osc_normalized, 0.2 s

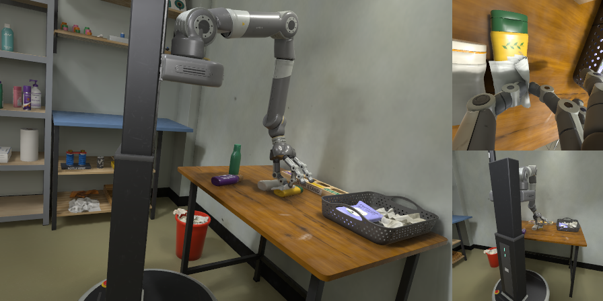R 532 69 812, 23 -39 -89, 45 -77 45, 0, tips 0 -13 175, 30 95 176, 0 9 178, -30 95 176. Base. Camera -46 -1096 1162, 23 95 -19, 97 -21 13

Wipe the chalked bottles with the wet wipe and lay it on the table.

[0.156, 0.096, -0.006, 0.000, 0.000, 0.000, 1.00, 0.000, 0.000, 0.000, 0.000, 0.000, 0.000, 0.000, 0.000, 0.000, 0.000, 0.000, 0.000, 0.000, 0.000, 0.000]
